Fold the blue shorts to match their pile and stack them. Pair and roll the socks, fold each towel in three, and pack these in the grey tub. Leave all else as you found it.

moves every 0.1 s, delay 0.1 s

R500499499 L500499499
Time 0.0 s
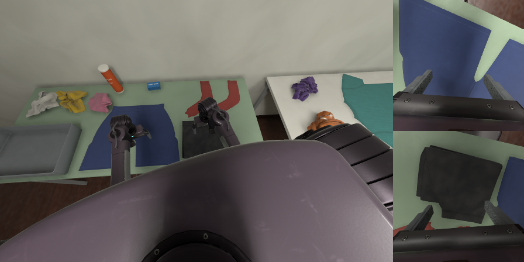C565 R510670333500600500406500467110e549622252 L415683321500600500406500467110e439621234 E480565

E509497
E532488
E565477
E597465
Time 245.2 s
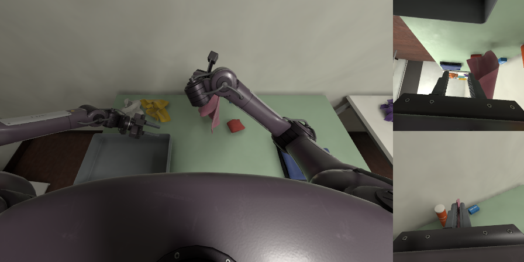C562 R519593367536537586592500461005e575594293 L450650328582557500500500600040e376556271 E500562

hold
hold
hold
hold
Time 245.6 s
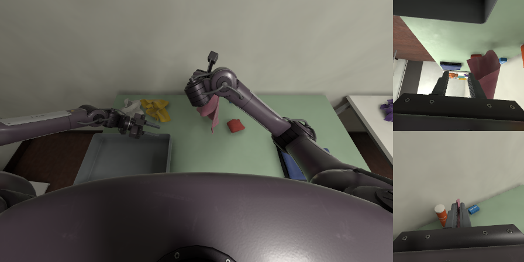C562 R519593367536537586592500461005e575594293 L450650328582557500500500600040e375556271 E500562

hold
hold
hold
hold
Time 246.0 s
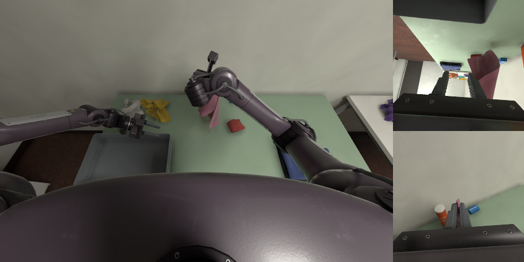C562 R519593367536537586592500461005e575594293 L450650328582557500500500600040e375556271 E500562

hold
hold
hold
hold
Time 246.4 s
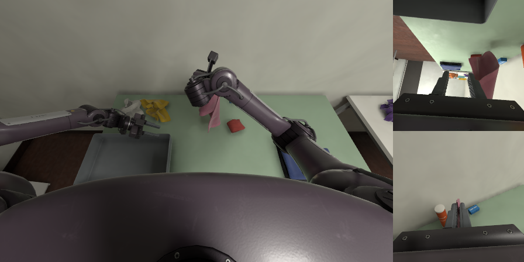C562 R519593367536537586592500461005e575594293 L450650328582557500500500600040e375556271 E500562

hold
hold
hold
hold
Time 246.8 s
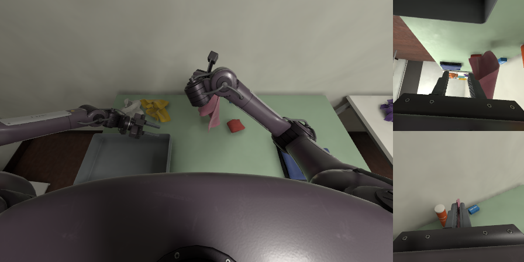C562 R519593367536537586592500461005e575594293 L450650328582557500500500600040e375556271 E500562

hold
hold
hold
hold
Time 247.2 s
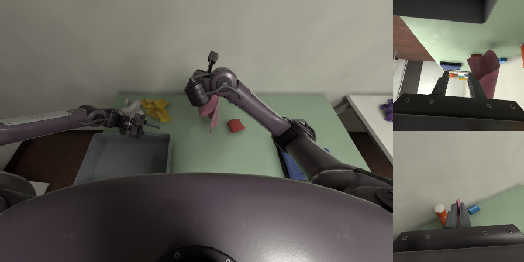C562 R519593367536537586592500461005e575594293 L450650328582557500500500600040e376556271 E500562

hold
hold
hold
hold
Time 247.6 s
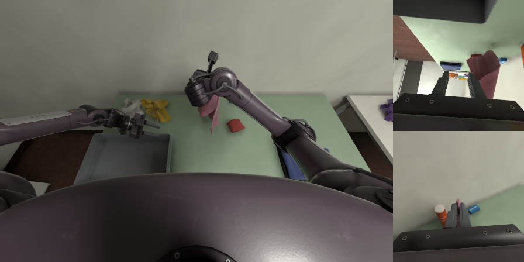C562 R519593367536537586592500461005e575594293 L450650328582557500500500600040e375556271 E500562

hold
hold
hold
hold
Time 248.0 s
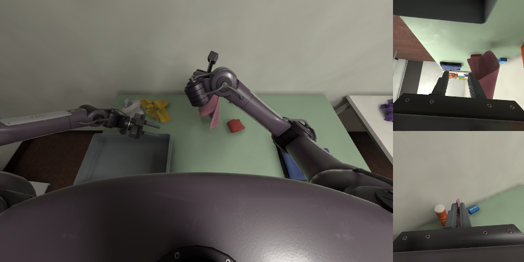C562 R519593367536537586592500461005e575594293 L450650328582557500500500600040e375556271 E500562

hold
hold
hold
hold
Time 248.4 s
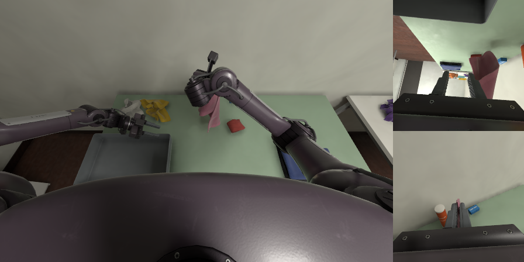C562 R519593367536537586592500461005e575594293 L450650328582557500500500600040e375556271 E500562

hold
hold
hold
hold
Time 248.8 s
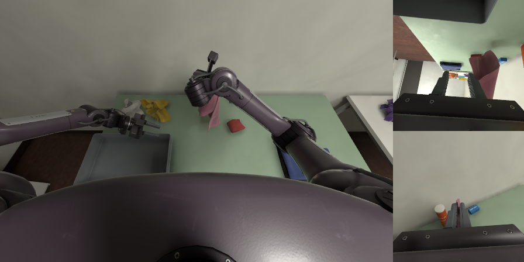C562 R519593367536537586592500461005e575594293 L450650328582557500500500600040e375556271 E500562

hold
hold
hold
hold
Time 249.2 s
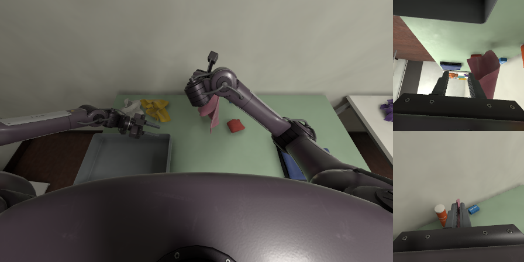C562 R519593367536537586592500461005e575594293 L450650328582557500500500600040e375556271 E500562

hold
hold
hold
hold
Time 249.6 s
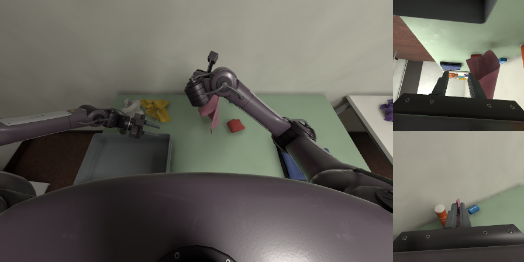C562 R519593367536537586592500461005e575594293 L450650328582557500500500600040e375556271 E500562

hold
hold
hold
hold
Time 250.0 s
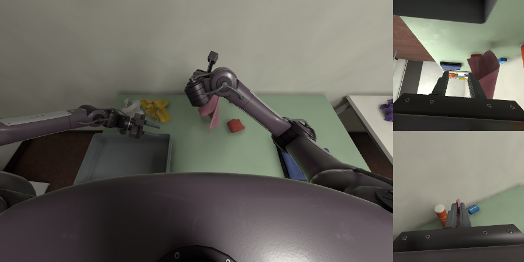C562 R519593367536537586592500461005e575594293 L450650328582557500500500600040e375556271 E500562

hold
hold
hold
hold
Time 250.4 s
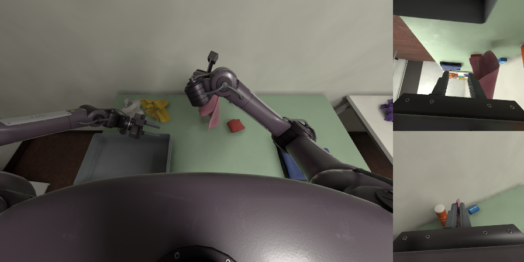C562 R519593367536537586592500461005e575594293 L450650328582557500500500600040e375556271 E500562

L507500494500496500505
L515500489500492499500
L522502486500487498500
L526503485500484498500
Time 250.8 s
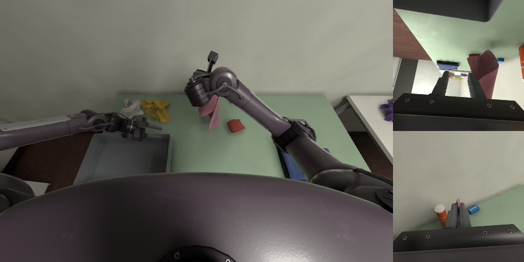C562 R519593367536537586592500461005e575594293 L456651325583556509489500599045e374557266 E500562

L528504487501483498500
L529506490501483498500
L530507493501483498500
L531508495501484498500
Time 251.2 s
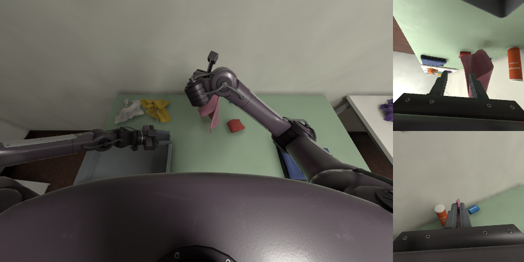C562 R519593368536537586592500461005e575594293 L468654321579553531464500593045e373562264 E500562

L531510497501484498500e511520514
L531510498501484498500e515524517
L532511499502484498500e518530517
L533513501503484498500
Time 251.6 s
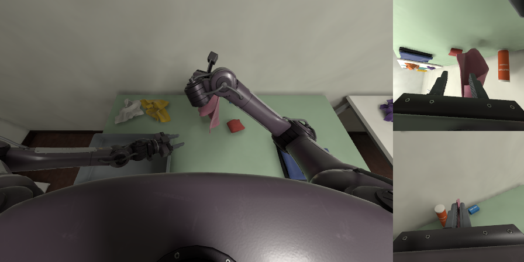C562 R519593368536537586592500461005e575594293 L482659321571550550443500582045e379573270 E500562

L533515507503484498500
L534517512502484498500
L535519516502484498500
L535521519503484498500e549543510
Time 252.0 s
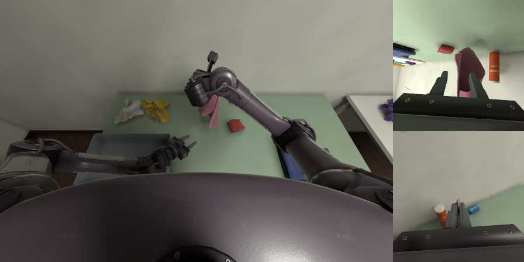C562 R519593368536537586592500461005e574594293 L496666326558546567424500565045e394592275 E500562

L536523523503483498500e556541507
L536522526503484498500
L529518522503487499500
L519513515502491500500
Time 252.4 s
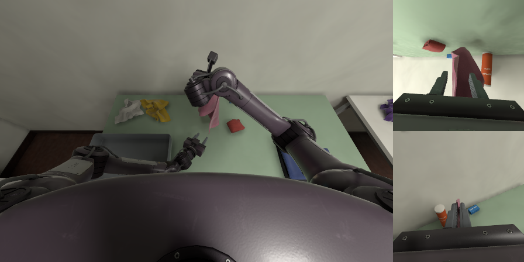C562 R519593368536537586592501461005e574594293 L511676336542541581411501546045e417607276 E500562

L509507507
hold
L499499500
hold
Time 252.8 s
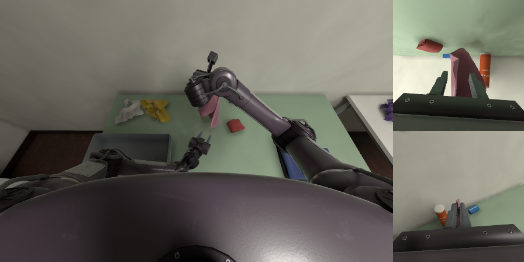C562 R519593368536537586592501462005e574594293 L513678338539541582410500543045e421610275 E500562

hold
hold
L500499500
L499499500
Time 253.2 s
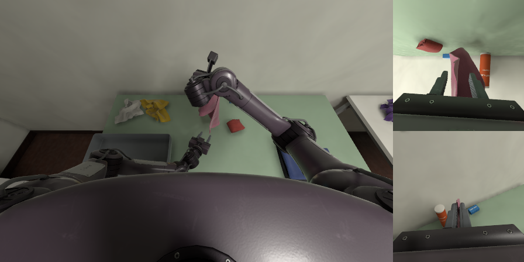C562 R519593368536537586592501461005e574594293 L513678338539541582410500543045e421609275 E500562

hold
L499500499
hold
hold
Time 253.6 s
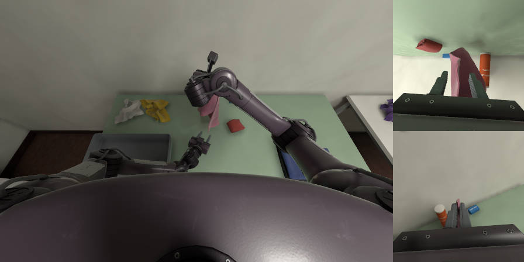C562 R519593368536537586592501461005e574594293 L513678338539541582410500543045e421609275 E500562

hold
hold
hold
hold
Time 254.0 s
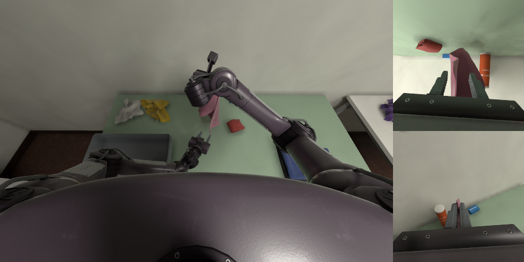C562 R519593368536537586592501461005e574594293 L513678338539541582410500543045e421609275 E500562

hold
hold
hold
hold
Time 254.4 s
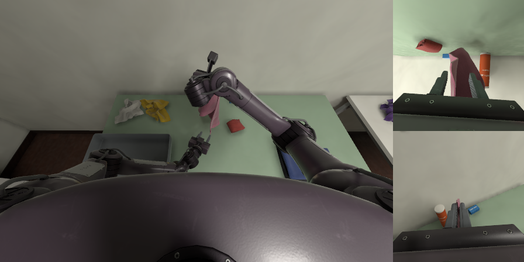C562 R519593368536537586592501461005e574594293 L513678338539541582410500543045e421609275 E500562

hold
hold
hold
hold
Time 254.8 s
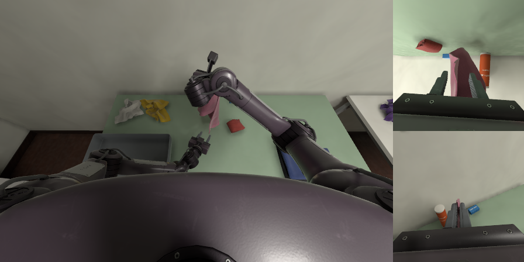C562 R519593368536537586592501461005e574594293 L513678338539541582410500543045e421609275 E500562

hold
hold
hold
hold
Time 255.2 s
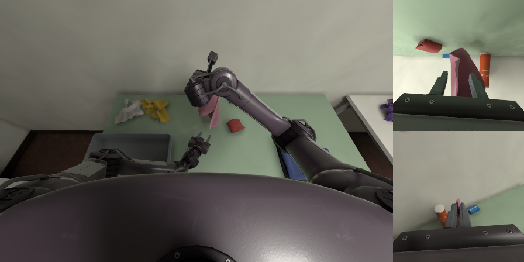C562 R519593368536537586592501461005e574594293 L513678338539541582410500543045e421609275 E500562

hold
hold
hold
L503502504
L507506510
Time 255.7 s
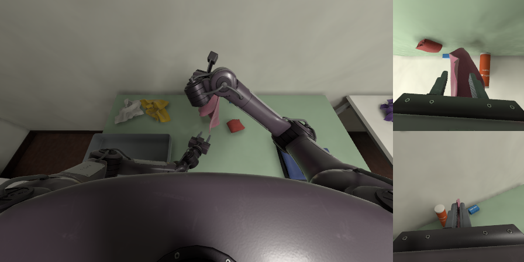C562 R519593368536537586592501461005e574594293 L513679339539541582410500543045e422610276 E500562

L511510515
L513512518
L513512520e525503505
L513512520501500500500e527501505
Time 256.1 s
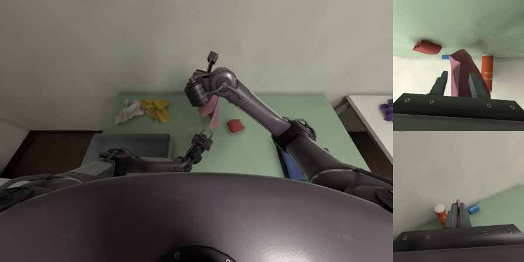C562 R519593368536537586592501461005e574594293 L518684347539541582410500543045e431611277 E500562

L510509516
L507506509
L503503503
hold
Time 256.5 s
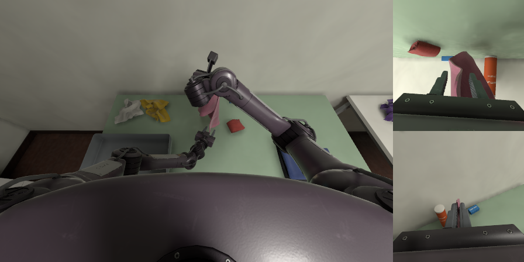C562 R519593367536537586592501461005e574594293 L522687352539540583410500543045e438612277 E500562

hold
hold
hold
hold
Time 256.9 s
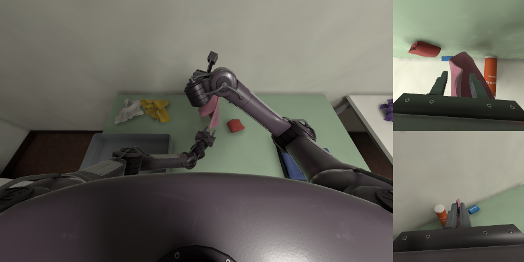C562 R519593368536537586592501461005e574594293 L522687352539540583410500543045e438612277 E500562

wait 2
L499499499500500500460
L499499499500500500460
L499499500500500500460
L500499499
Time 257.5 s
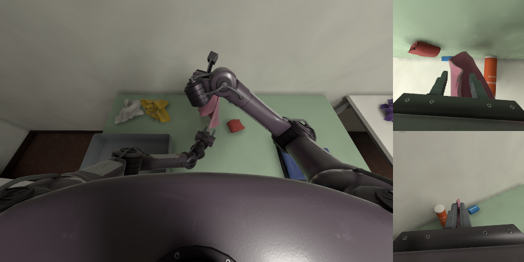C562 R519593368536537586592501461005e574594293 L522687352539540583410500543038e438612277 E500562

L500499499500500500462
hold
hold
hold
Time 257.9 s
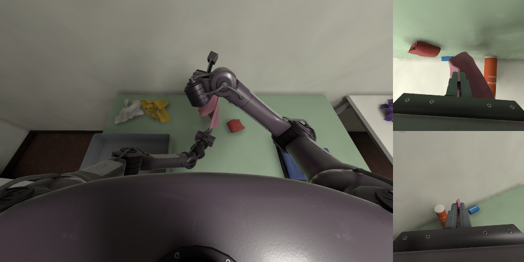C562 R519593368536537586592501461005e574594293 L522687352539540583410500543003e438612277 E500562

hold
hold
hold
hold
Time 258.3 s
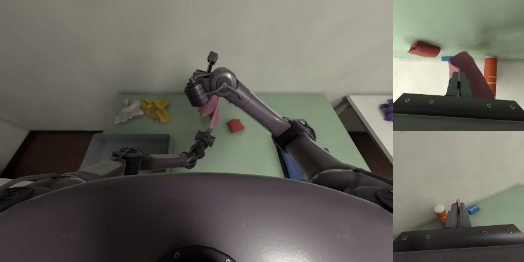C562 R519593368536537586592501461005e574594293 L522687352539540583410500543003e438612277 E500562

hold
hold
hold
hold
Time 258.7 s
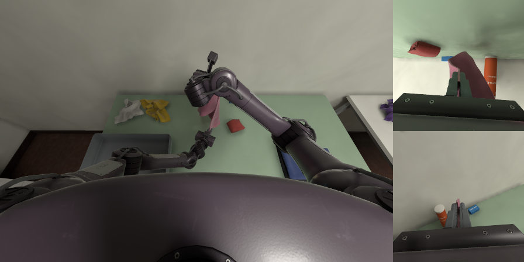C562 R519593368536537586592501461005e574594293 L522687352539540583410500543003e438612277 E500562

hold
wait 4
R497502500500501503500 L496496490497498499500
R493505502500503507500 L492492480494496498500
R489508503500504511500 L488489471491495498500
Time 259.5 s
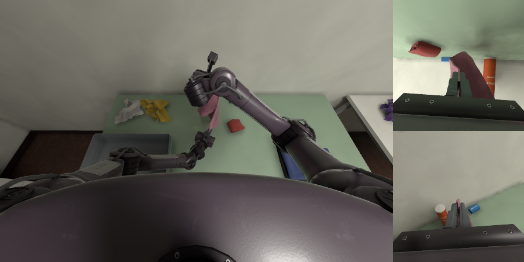C562 R518594368535539585591505459005e573594293 L520686348538544582409503541003e433612276 E500562

R487511503501505514500 L486486466489494497500e469497496
R488512504501506515500 L485484463488494497500e469496495
R488512504501506515500 L485484464488494498500e471496492
R489512504501506514500 L485484466488495498500e473495490
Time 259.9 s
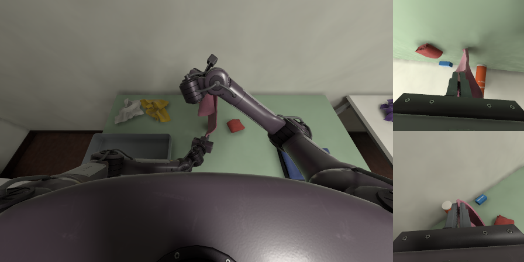C562 R513599371533546582584525452005e571593295 L514679333533557576406512531003e420610274 E500562

R490513504500507514500 L485484467488496498500e474494490
R490512503500507514500 L484483470488497499500
R490512502500507513500 L484483471488498499500
R491512502499508512500 L484482474489499499500
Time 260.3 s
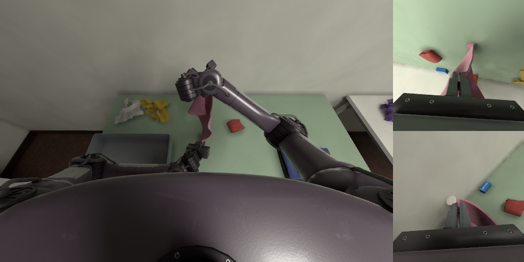C562 R508605373532552579572541444004e567593296 L507672320531569565405519524003e408607269 E500562

R491512502498508512500 L483482475489500500500
R491512502499508512500 L483482477489501500500
R492512502499509512500 L484482478489501500500
R492512501498509512500 L485481478488502500500
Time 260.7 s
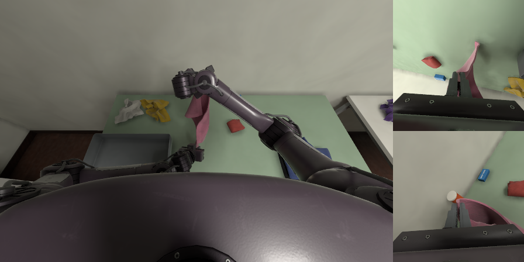C562 R504611374532560573555551434004e563594296 L499664310531579553405523521003e396603261 E500562

R493512501498509512500 L485480478488502500500e484496474
R494511501498509511500 L485481480489502500500e493502475
R495510501498509510500 L486483483490502500500e503510473
R495509500498508509500 L486484484490502500500e510513481
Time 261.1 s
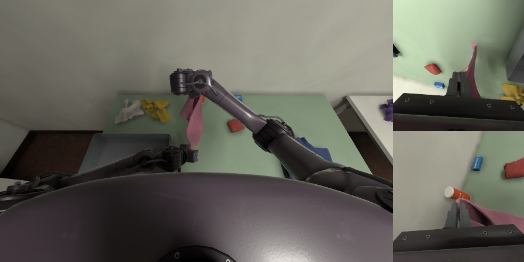C562 R501617376531568567537556426004e558596295 L492655302533586538406527521003e392603250 E500562

R495509500499508509500 L486484484490502500500e510509501
R495510501498509510500 L486484485490503501500e506501520
R495511501497510511500 L484482485489503501500e500491533
R494511501497510512500 L483479485487504500500e491479538
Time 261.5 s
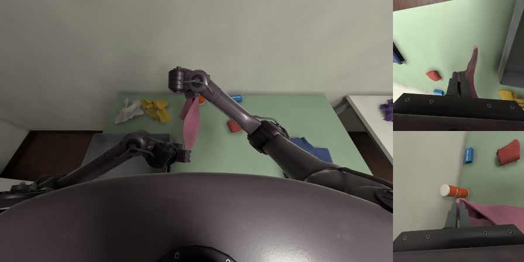C562 R498621376529574560518558420004e554597294 L485648296534591524407529521003e393602255 E500562

R495512500497511512500 L482478485486505500500e482465540
R495511499497512512500 L481476485487505501500e478455535
R495511499497512512500 L481475487487505501500e479454526
R495510499496512512500 L483475488487506500500e482458517
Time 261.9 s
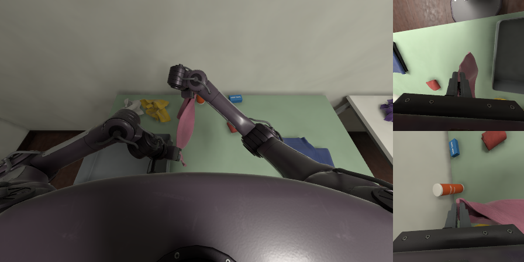C562 R495627377524582552493555416004e549599292 L476638290533594505408532521003e384585268 E500562

R498509499497510509500 L488480491489505499500e488468510
R499506499498507506500 L492486495493504500500e493479506
L497492497496502500500e497490503
hold
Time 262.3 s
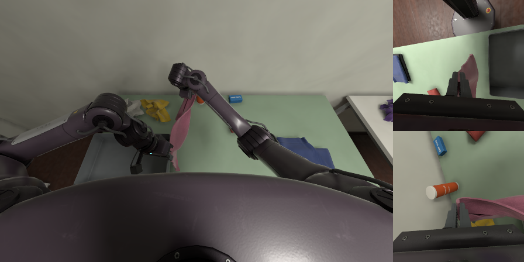C562 R494630377522586546479550416004e547599291 L471631288533594492409534523003e381575271 E500562

R501499498500500501500
hold
hold
hold
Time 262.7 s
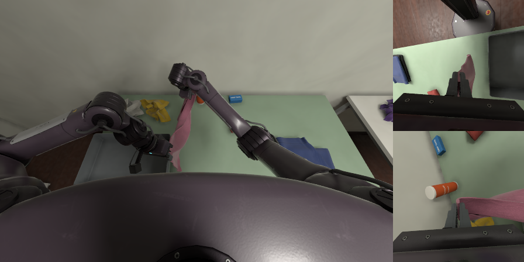C562 R494630377521586546479550416004e547600291 L471631288533594492409534523003e381575271 E500562

hold
hold
hold
hold
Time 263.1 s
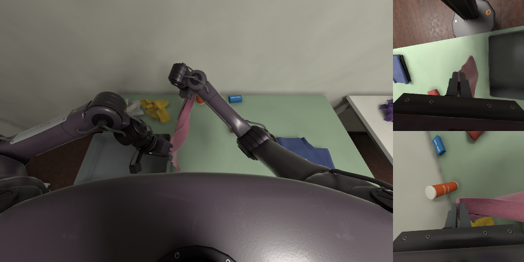C562 R494630377521586546479550416004e547600291 L471631288533594492409534523003e381575271 E500562

hold
hold
hold
hold
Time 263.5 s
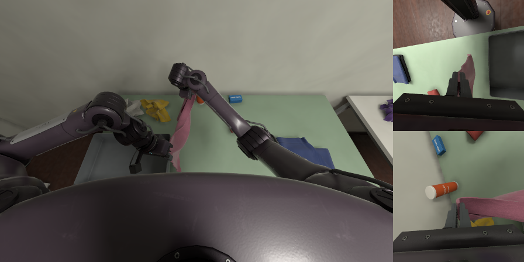C562 R494630377521586546479550416004e547600291 L471631288533594492409534523003e381575271 E500562

hold
hold
hold
hold
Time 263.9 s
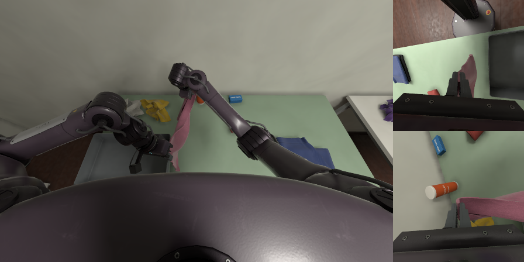C562 R494630377521586546479550416004e547600291 L471631288533594492409534523003e381575271 E500562

hold
hold
hold
hold
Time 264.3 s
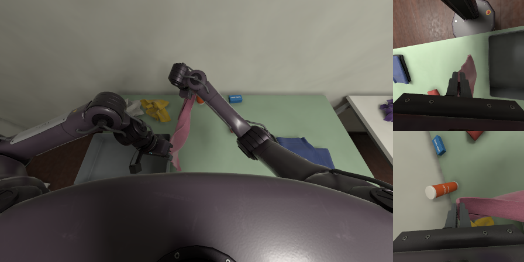C562 R494630377521586546479550416004e547600291 L471631288533594492409534523003e381575271 E500562

hold
hold
hold
hold
